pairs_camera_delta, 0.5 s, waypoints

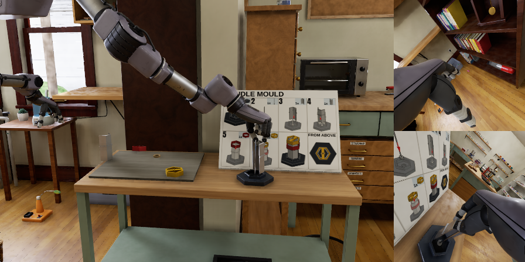R 206 40 1172, 15 97 20, 98 -12 -16, 0, tips 15 40 124, 21 52 126, 5 45 63, -12 43 56, -28 40 51. L -671 -37 1668, 2 97 24, -48 21 -85, 96, tips 15 12 123, 26 -105 124, 5 -106 125, -16 -106 122, -40 -102 103. Base. Camera 443, -2 -97 -24

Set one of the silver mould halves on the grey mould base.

R: position x=-2 y=+2 z=+0 thumb thumb_x=+3 thumb_y=+9 thumb_z=-3 index index_x=-1 index_y=-11 index_z=-4 ring ring_x=+0 ring_y=+0 ring_z=+0 little little_x=+0 little_y=+0 little_z=+0 | L: position x=+0 y=+0 z=+0 | base forward=+0 left=+0 turn_left=+0.0
